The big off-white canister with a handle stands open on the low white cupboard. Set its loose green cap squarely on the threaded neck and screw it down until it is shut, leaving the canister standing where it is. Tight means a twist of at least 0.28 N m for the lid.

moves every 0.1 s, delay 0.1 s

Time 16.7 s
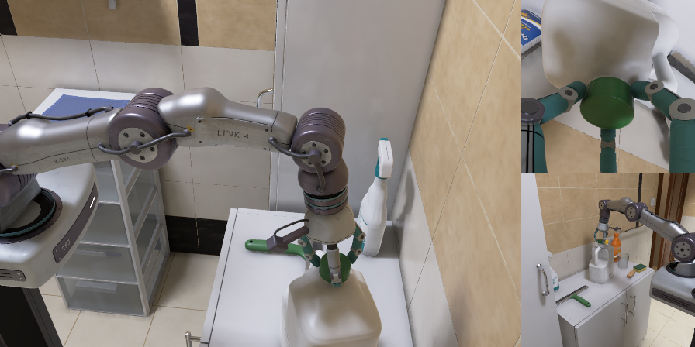C538 R530643372520598496504504600043t500472623i525514623m475514623e462592385

R499499500506528498500
R499499500508540498500
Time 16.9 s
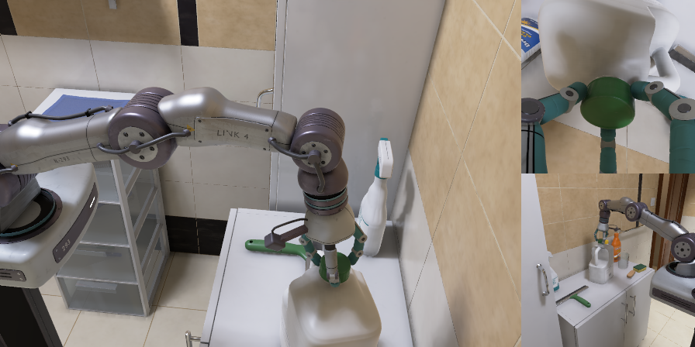C538 R530643372520598496517501598042t500473623i525514623m476514623e462592385

R499499500510547498500
R499499500510549498500
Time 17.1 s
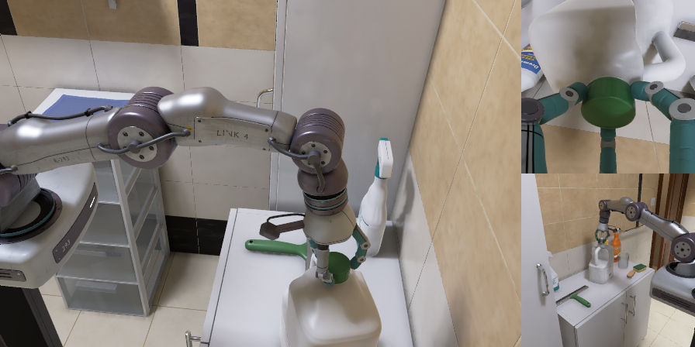C538 R530643372520598496547494588042t500473622i525514623m476514623e462592385

R499499500510550497500
R499499501510550497500
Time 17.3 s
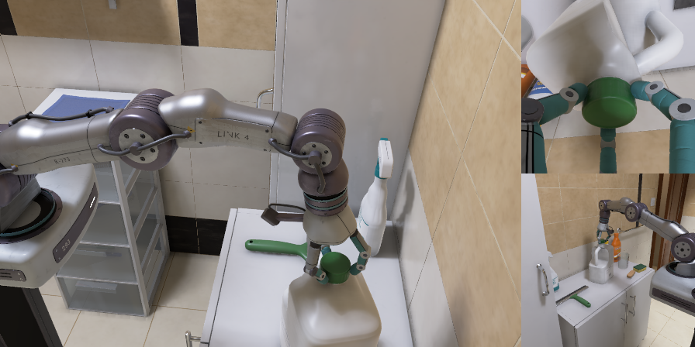C538 R530643372520598496575488564042t500473622i525514623m476514623e462592385

R499499501510550497500
R500500501510550497500
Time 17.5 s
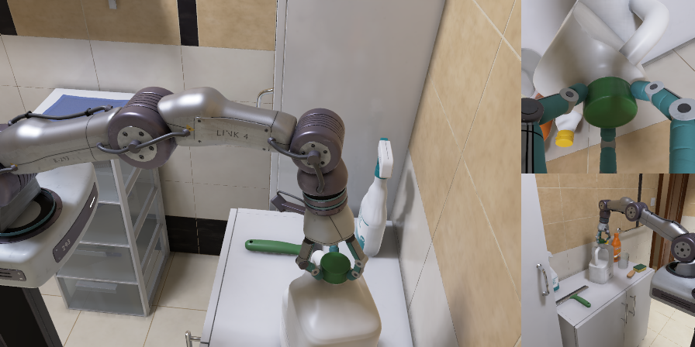C538 R530643372520598496593483532042t500474622i525514623m476514623e462592385

R500500501510550497500
R500500501510550497500t500507499i486492494
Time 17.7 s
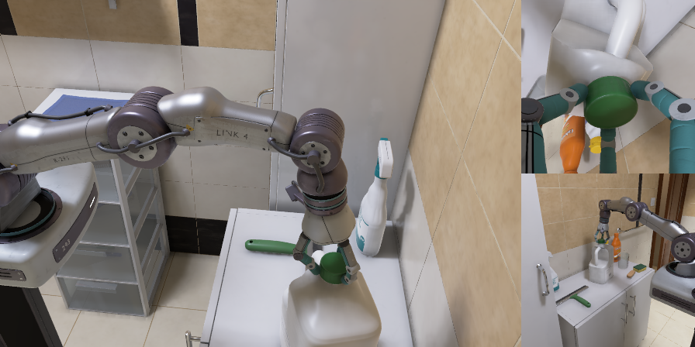C538 R529643372520598496598480494042t500474622i525515623m476514623e462592385

R500500500510550497500
R500500500510550497500
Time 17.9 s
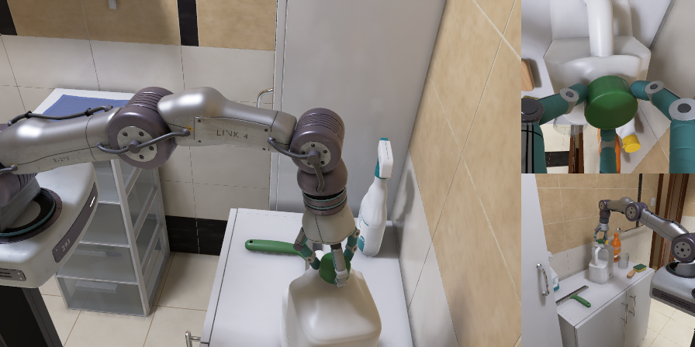C538 R529643372519598496589481458042t500474622i525515624m476514623e462592385

R500500500510550497500
R500500500510550497500
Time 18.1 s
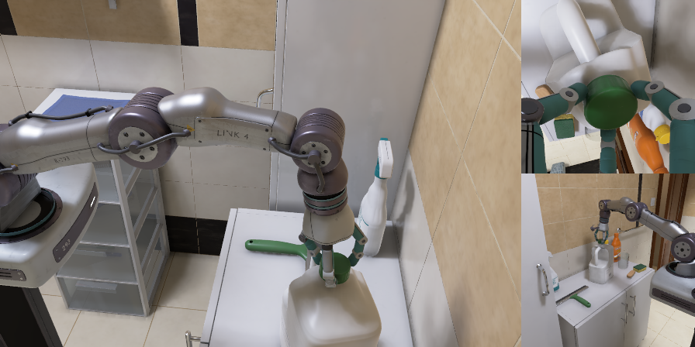C538 R529643372519598496567484427042t500473622i525515624m477513622e462592385

R500500500510550497500
R500500500510550496500m510495497
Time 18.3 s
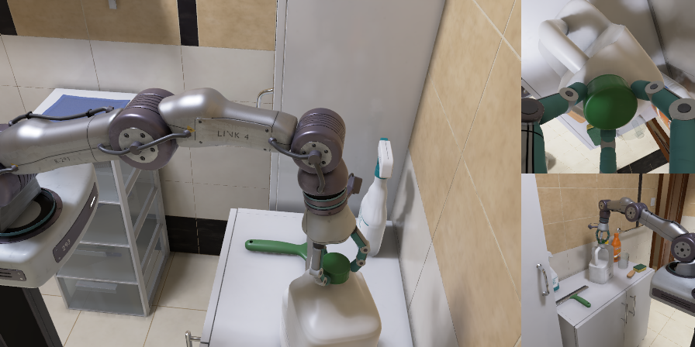C538 R529643372519598496535489407042t500473622i525515624m477513622e462592385

R501500500510550496500
R501500500510550497500
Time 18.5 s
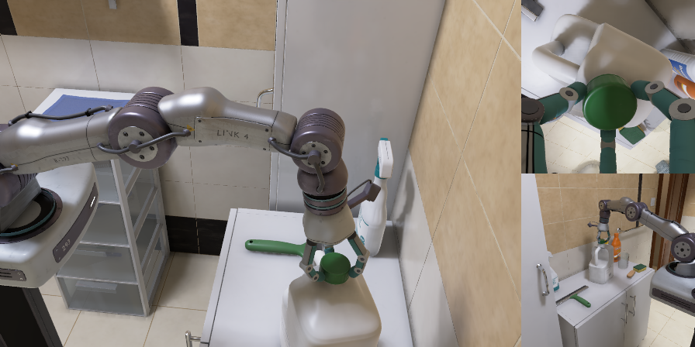C538 R529643372519598496499496400042t500472623i525515624m478513621e462592385

R500500500510549497500
R500500499509544497500t500510497i486491494m509496499
